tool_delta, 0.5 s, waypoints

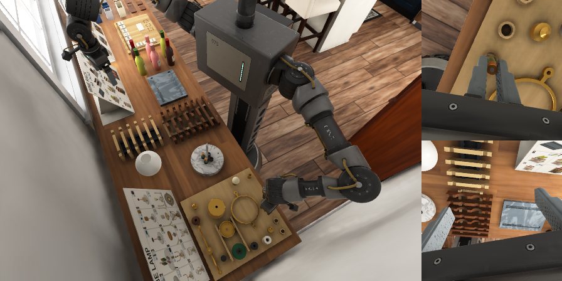R -426 660 675, 0 100 0, -72 0 69, 110. L 278 1024 219, 14 98 -16, -74 0 -67, 13. Base. Camera 1079, 0 87 49, 100 0 0

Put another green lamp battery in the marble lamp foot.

L504500471500500500487
